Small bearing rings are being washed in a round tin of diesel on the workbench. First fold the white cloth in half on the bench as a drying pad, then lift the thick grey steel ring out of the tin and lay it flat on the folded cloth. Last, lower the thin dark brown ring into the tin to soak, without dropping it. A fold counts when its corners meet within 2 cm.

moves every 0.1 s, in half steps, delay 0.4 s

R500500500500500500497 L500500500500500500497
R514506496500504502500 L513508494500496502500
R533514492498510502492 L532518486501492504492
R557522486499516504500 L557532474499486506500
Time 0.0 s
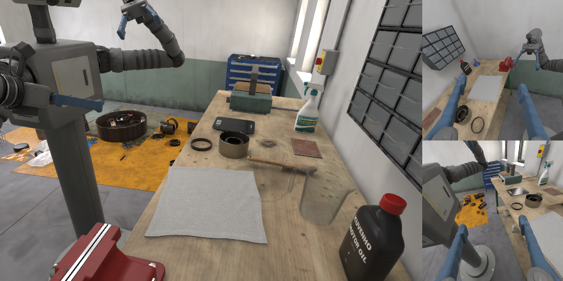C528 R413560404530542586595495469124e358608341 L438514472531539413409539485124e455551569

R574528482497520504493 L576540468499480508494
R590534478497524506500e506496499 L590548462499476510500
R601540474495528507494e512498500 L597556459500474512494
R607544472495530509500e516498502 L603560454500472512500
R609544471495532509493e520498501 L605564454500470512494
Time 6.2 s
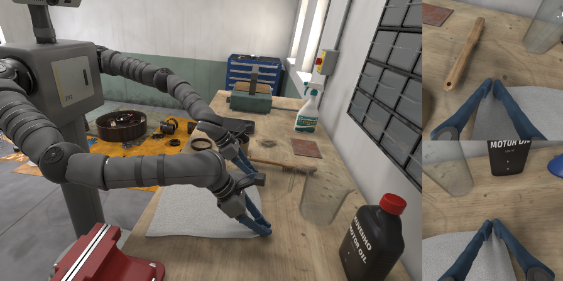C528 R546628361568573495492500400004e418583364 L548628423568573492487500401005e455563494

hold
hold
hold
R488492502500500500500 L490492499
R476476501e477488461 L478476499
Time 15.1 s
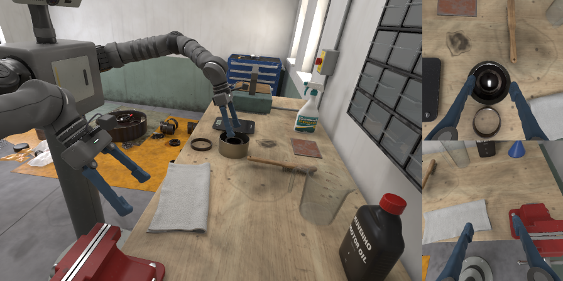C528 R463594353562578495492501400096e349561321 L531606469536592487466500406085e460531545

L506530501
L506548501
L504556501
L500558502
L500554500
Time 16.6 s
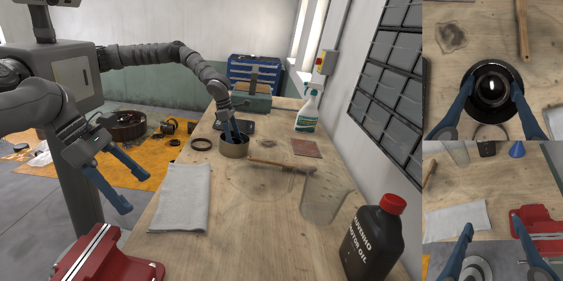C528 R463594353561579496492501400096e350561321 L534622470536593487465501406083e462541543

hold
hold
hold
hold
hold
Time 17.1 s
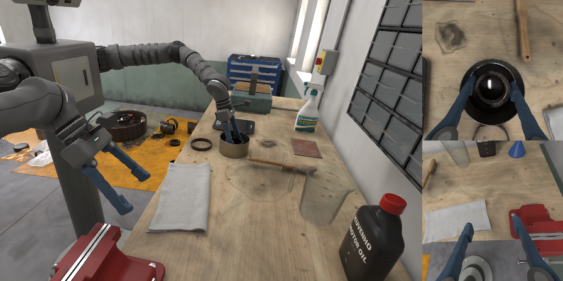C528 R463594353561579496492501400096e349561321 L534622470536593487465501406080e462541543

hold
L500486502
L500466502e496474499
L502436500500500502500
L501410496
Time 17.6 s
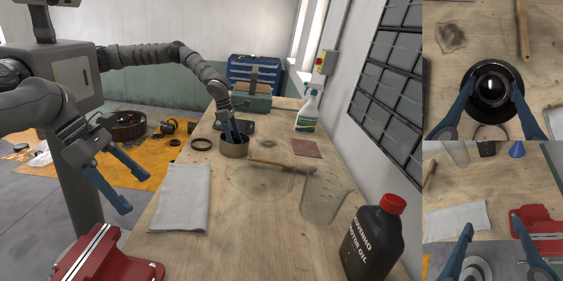C528 R463594353561579496492501400096e349561321 L534622470536593487465501406080e462541543

L497390492
L490386485
L470408456498504500500
L448446424498510500500
L432476402500514500500
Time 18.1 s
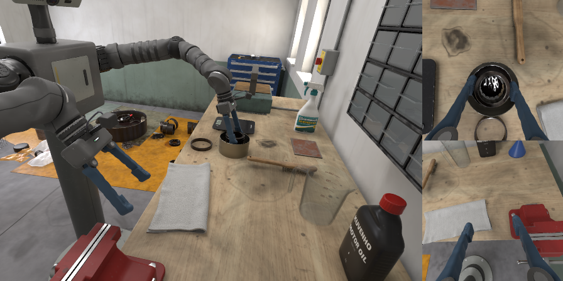C528 R463594353561579496492501400096e350561321 L534613471535593487465501406080e461536543

L427490395500514500500
L425498393500514500500
L427504395500512500500
L425510395500512500500
L427514395500514500500
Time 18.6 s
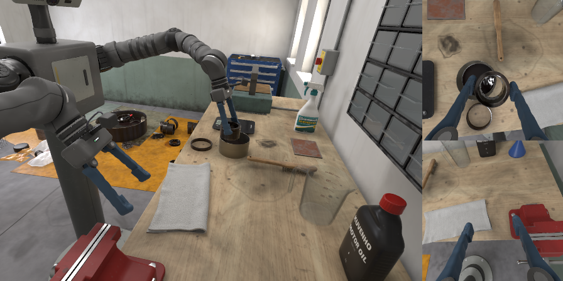C528 R463594353561579495492501400096e350561321 L525599457534593485459500409080e459527539

L427518395500514500500
L427520395498514500500
L425520395498512500500
L427520395498512500500
L428522397500512500500
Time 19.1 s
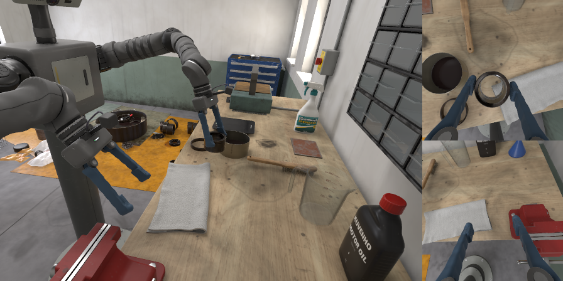C528 R463594353561579495492501400096e350561321 L510601434532593482451501413080e459526525

L430528400500514500500
L441540417500512500500
L453552436
L471558462
L485554480
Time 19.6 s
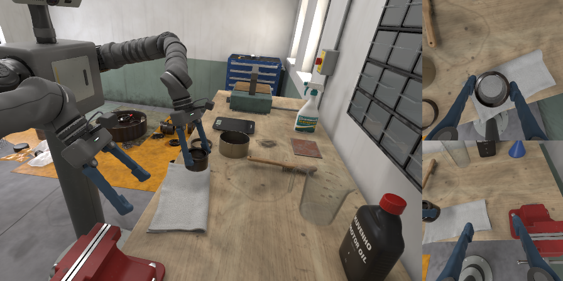C528 R463594353561579495492500400096e350561321 L494607412530593479443500418080e457530507

L493542493
L498530500
L498516500
hold
hold
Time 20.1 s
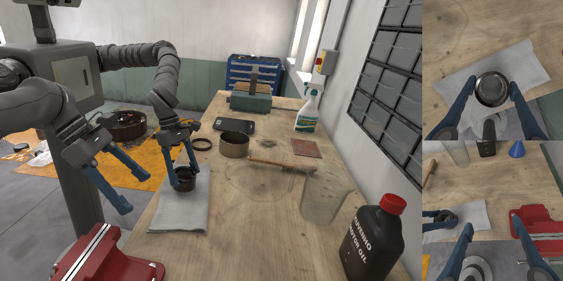C528 R463594353561579495492501400096e350561321 L487619400530593478440500420080e455537495

L500508500500500500522
hold
hold
hold
hold
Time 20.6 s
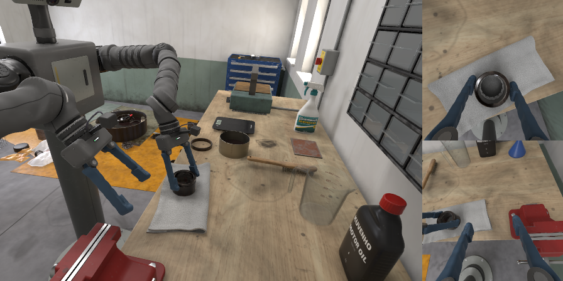C528 R463594353561579496492501400096e350561321 L486622400530593478440500420080e455539495

L498504500
L498494500
L500476500
L501450504
L504434512500500502489
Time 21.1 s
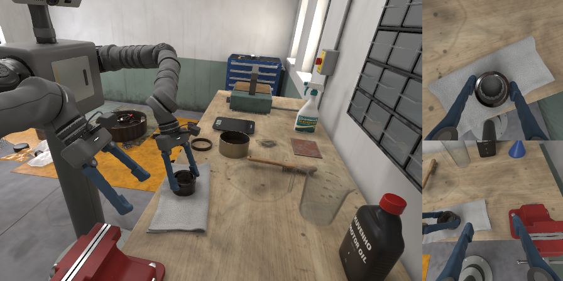C528 R463594353561579495492501400096e349561321 L486622400530593478440500420083e455539495

L506434544500496502500
L512446577500492502477
L514468607503488504500
L518484623503486504467
L519496631503484504500
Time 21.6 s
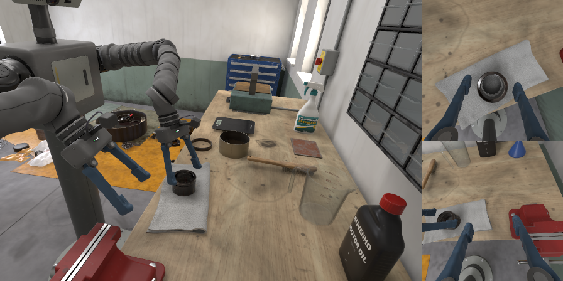C528 R463594353561579496492501400096e349561321 L486614402530593478440500420102e455535496

L520500633503484504487e511476610
L518502633503484506500
L517502631505484505489
L518508633505484505500
L519514631503486504500
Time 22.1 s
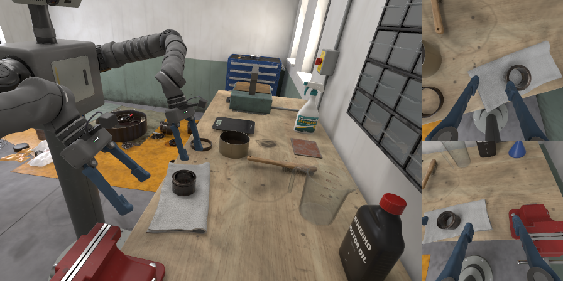C528 R463594353561579496492501400096e349561321 L490608425530593481447500415062e458528516

L519524629503488504500
L519532625502490502500
L515536613502492502500
L513538597502494502500
L510532577502494502500
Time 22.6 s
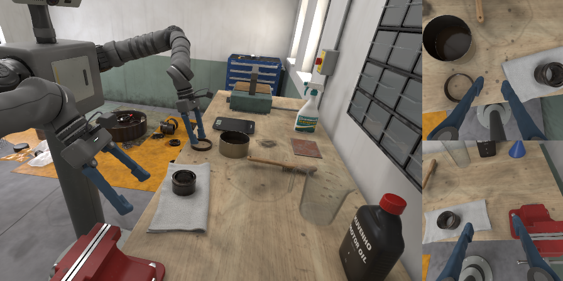C528 R463594353562579496492501400096e349561321 L494610454529595486457499410044e458525539

L508526557e489506540
L505514536
hold
hold
hold
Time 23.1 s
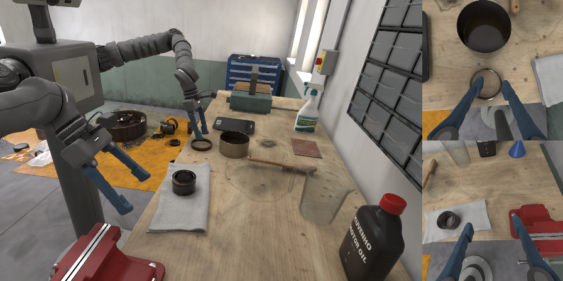C528 R463594353561579496492501400096e349561321 L497617476529595488462500407044e456529558

L499516504
L499532506
L499544506
L499546504500498500500
L498542502
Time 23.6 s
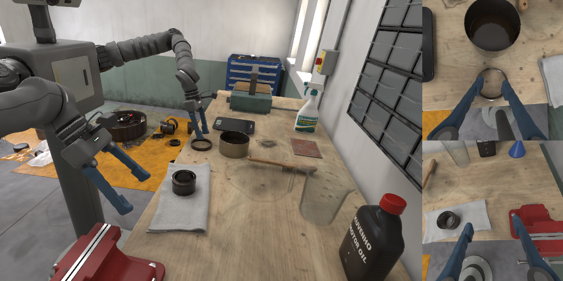C528 R463594353561579496492501400096e349561321 L498618479529595489463500407044e455529561

L500534502
L500522500
L500514500500500500534
hold
L500504500
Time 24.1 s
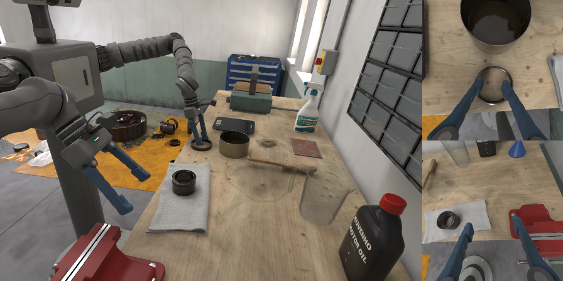C528 R463594353561579496492501400096e350561321 L497627480529595489464500407044e456533561

hold
hold
hold
hold
hold
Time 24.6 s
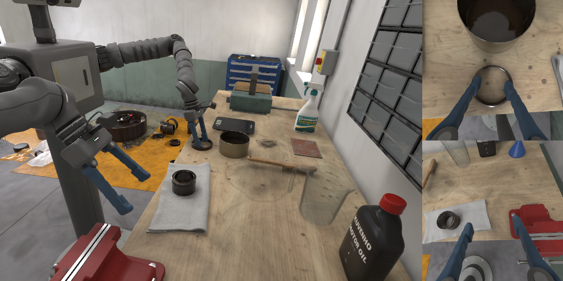C528 R463594353561579496492501400096e350561321 L497629480529595489464500407057e456535561

hold
hold
hold
hold
L500502500
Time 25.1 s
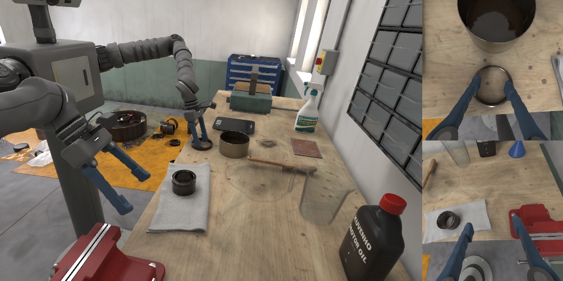C528 R463594353561579496492501400096e350561321 L497629480529595489464500407059e456535561

hold
L500486500
L500468500
L502440500
L502418500
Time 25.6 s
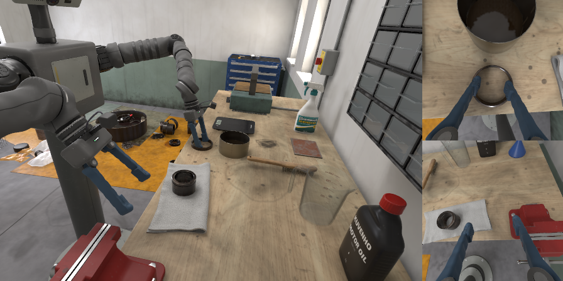C528 R463594353561579496492501400096e350561321 L497629480529595489464500407059e456535561

L514404496
L531396492
L562416482
L591448474e511482450
L613478469500498500500
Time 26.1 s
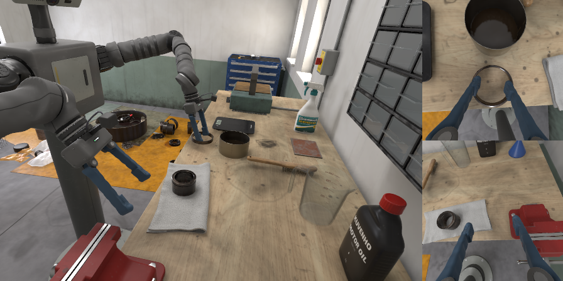C528 R463594353561579496492501400096e350561321 L497619480529595489464500407059e455531562

L619494468
L609500471
L596502475
L576504480
L561504486500498498500
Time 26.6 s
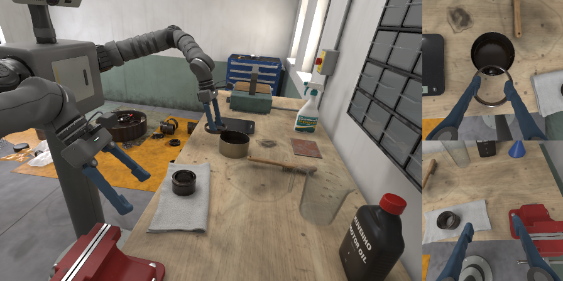C528 R463594353561579495492501400096e350561321 L514606475528595489464500407059e455525555

L539502491
hold
hold
hold
hold
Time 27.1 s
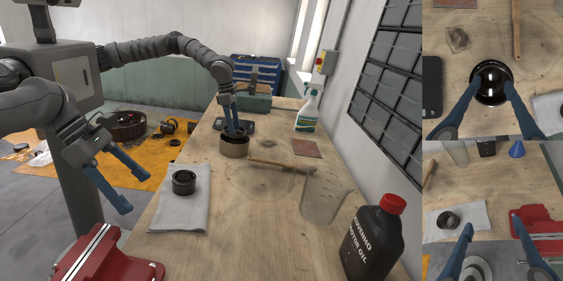C528 R463594353561579495492500400096e350561321 L532607471528595489465500406059e460531541

hold
hold
hold
L500516500
L500534502500500498500
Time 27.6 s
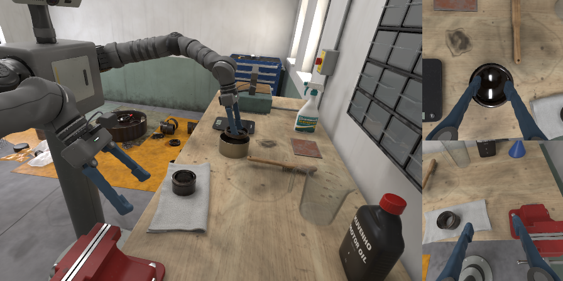C528 R463594353561579496492501400096e350561321 L533607470529595489465500406059e460531539

L500554502
L500562502
L498566500
L500566500
L500560500
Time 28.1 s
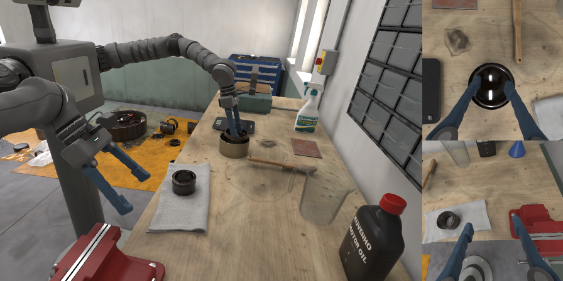C528 R463594353561579496492501400096e349561321 L534610471529595489465500406059e461533539

L500550500
L498536500
L498526500
L500514500
hold
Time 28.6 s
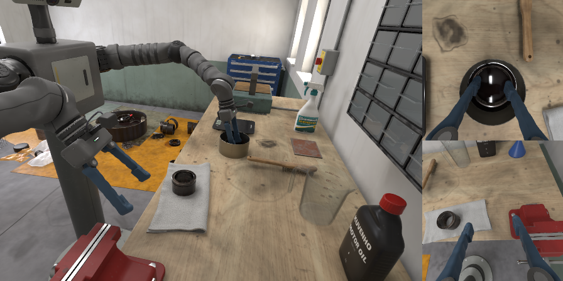C528 R463594353561579495492501400096e349561321 L534624471529595489465500406059e462540539

L500502500
hold
hold
hold
hold
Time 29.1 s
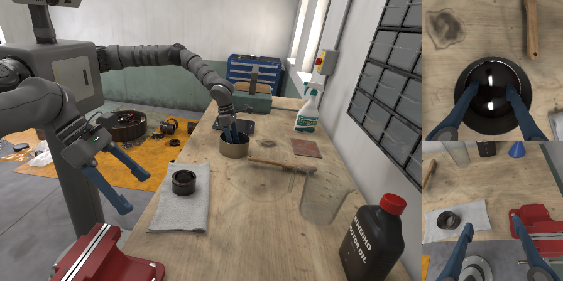C528 R463594353561579496492501400096e350561321 L533628471529595489465500406058e462543539

hold
L500502500500500500490
L500504500500500500490
L500504500500500500490
L500504500500500500490
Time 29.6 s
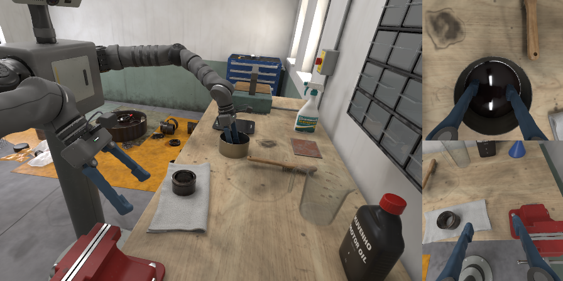C528 R463594353561579496492501400096e350561321 L533628471529595489465500406059e462543539

L502502500500500500496
hold
L502502500500500500495
L500500500
L500490500
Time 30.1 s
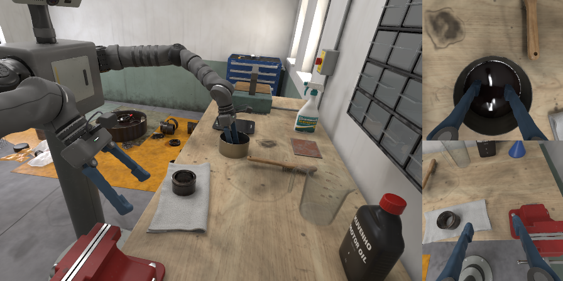C528 R463594353561579496492501400096e350561321 L533629471529595489465500406049e462543539

L500476500
L500454500
L500436500
L500416500
L496400503500500498520
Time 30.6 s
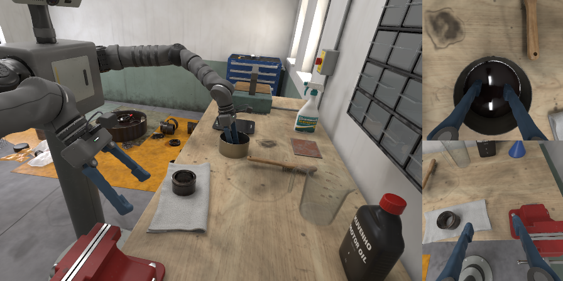C528 R463594353561579496492501400096e350561321 L533628471529595489465500406044e462543539

L477396509497500492500
L454402518494500485540
L429418528491500477540
L413434532488500471540
L411448532488500471540e452456605
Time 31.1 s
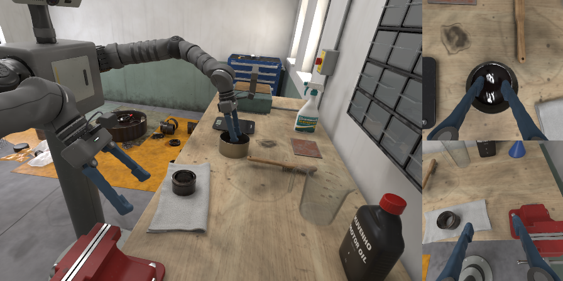C528 R463594353561579496492501400096e349561321 L533612471530595489465500406044e461535540

L417456529489500475540
L432466523491500479540
L448474517494500485540
L467484510497500490540
L485492506497500496530
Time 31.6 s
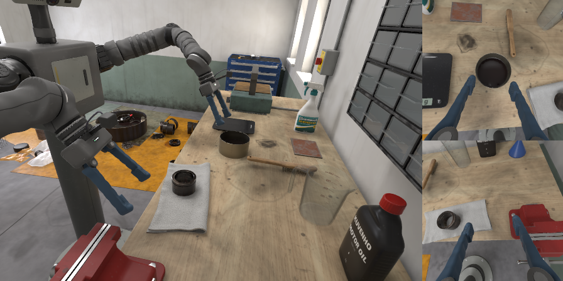C528 R463594353561579496492501400096e349561321 L517596477547586483465500406084e453523560

L496498503500500500500
hold
hold
hold
hold
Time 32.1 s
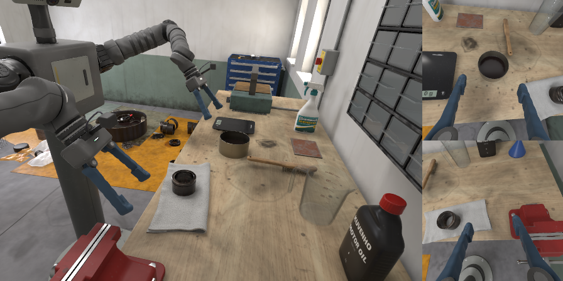C528 R463594353561579496492501400096e349561321 L509591480555581479465500406124e447520571

hold
hold
hold
hold
hold
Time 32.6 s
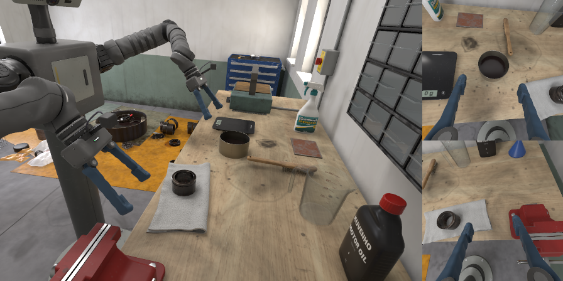C528 R463594353561579496492501400096e350561321 L509591480555581480465500406124e447520571

hold
hold
hold
hold
hold
